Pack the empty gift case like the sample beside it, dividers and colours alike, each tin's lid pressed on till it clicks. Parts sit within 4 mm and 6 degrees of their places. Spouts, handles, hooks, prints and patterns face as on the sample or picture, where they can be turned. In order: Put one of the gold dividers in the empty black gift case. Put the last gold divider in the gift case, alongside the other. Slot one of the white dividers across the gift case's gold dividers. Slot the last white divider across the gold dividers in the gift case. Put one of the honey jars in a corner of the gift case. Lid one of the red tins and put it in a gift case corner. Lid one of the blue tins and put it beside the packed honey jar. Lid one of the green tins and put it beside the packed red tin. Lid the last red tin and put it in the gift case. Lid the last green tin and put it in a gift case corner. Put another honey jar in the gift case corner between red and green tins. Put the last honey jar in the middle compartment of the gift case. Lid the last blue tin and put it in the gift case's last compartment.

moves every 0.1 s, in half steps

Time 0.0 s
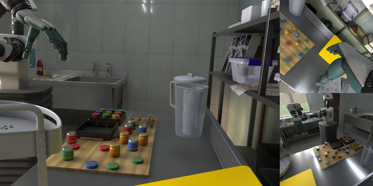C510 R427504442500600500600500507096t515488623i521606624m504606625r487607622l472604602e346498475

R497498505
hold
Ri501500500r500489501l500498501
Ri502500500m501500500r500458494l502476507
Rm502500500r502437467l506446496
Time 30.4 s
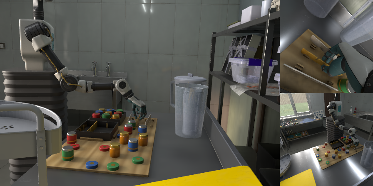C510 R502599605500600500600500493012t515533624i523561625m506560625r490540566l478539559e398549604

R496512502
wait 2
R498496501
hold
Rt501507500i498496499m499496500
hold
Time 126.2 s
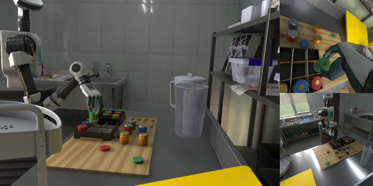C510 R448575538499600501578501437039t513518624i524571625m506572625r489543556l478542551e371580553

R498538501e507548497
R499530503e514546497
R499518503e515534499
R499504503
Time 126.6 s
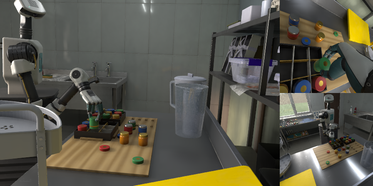C510 R448582538499600501578501437039t513518624i524571625m506572625r489543556l478542551e373589553

hold
Rt503519496m500490496
hold
hold
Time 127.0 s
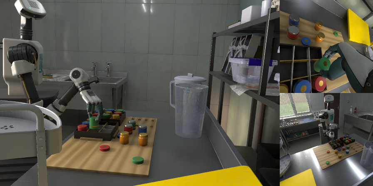C510 R448581539499600501578501437039t514518624i524571625m506572625r489543556l478542551e374589553

hold
R498500501
R498510501505500497500
R498524501509500496500
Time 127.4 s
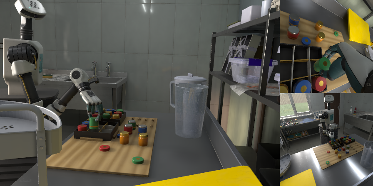C510 R448582538500600502578501437039t514517624i524571625m506571625r489543556l478542551e373590552

R497542499t500519496m500491497
R498552501503500496500
R497546504
R497530504
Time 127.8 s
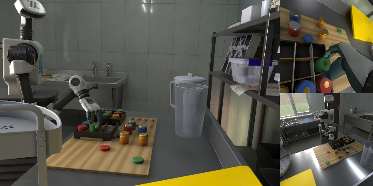C510 R448591538502600505578502437039t513518624i524571625m506572625r489543556l478542551e365591548

R499514503
hold
hold
R498500501500502500500t501515498i499494499m500493498
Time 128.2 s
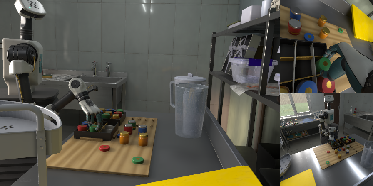C510 R448593538502600505578501437039t513517624i524571625m506572625r489543556l478542551e363591548

Rt500505500i500498500m500498500
Rt500499500i500501500m500501500
R499496503t500497500i500503500m500503500
R499484503t500495500i500505500m500505500
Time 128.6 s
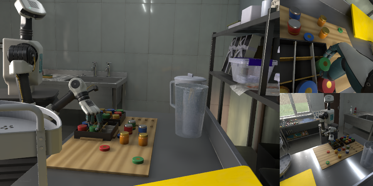C510 R448593538502600505577502437044t512515625i524573625m506574625r489543556l478542551e363591548

R502470499500498500500t501489500i500515500m500514500r500498504l501499504
R511458481498498501500t502493500i500512500m500511500r500499503l500499503
R522458458r500498506l501498506
R535470430496498502500t501500500r500500504l500500503
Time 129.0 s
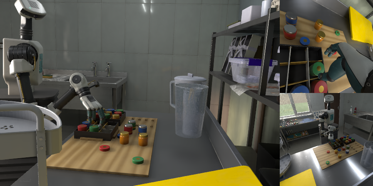C510 R450587535502600504578501437064t514507625i524586625m506586625r490541560l478540555e369590541

R544484412496496502500r500500504l500501503
R549492403496496502500l501500502
R548496406496496500500r500500502l501500501
R545502414l501500501
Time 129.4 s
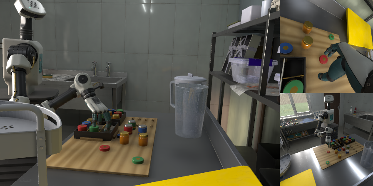C510 R460585514500600501580501440064t514507625i524586625m506586625r490541564l478540558e372575507

R539508425497498499500r500499501l500499501
R527516447497498499500
R516520470497498499500r500499501
R507516488l501500501
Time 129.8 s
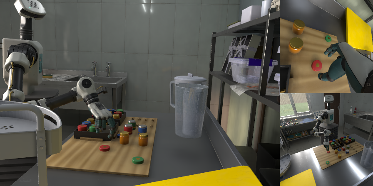C510 R465588504500600500580500441064t514507625i524586625m506586625r490540565l478539559e372565495

hold
hold
Rt501501500
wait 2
R499516503t500504500i500495500m500495500
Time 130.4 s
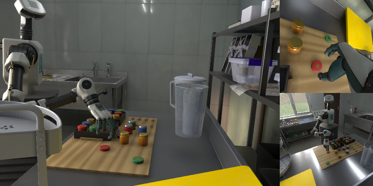C510 R466590503500600500580500441063t515508625i524586625m506586625r490540566l479539560e371565495

R500536504
R499556503t500504500i500495500m500495500
R499560503t500504500i500495500m500495500
R499552503t500504500i500495500m500495500
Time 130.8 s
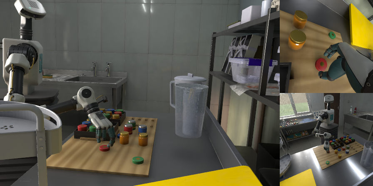C510 R466601504500600500580500441051t515513625i524579625m506579625r490540566l479539560e369571500

R499536503t500504500i500495500m500495500
R499516503t500504500i500495500m500496500
Rt500504500i500495500m500496500
Rt500504500i500495500m500496500
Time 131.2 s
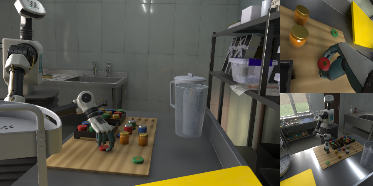C510 R466604504500600500580500441043t515516625i524574625m506574625r490540566l479539560e368574503

Rt500500499i500499500m500499500
Rt500506499i500498499m500499499l500500499
Rt501511498i499496499m500497499r500500497l500500497
Rt501515498i499494499m500495499
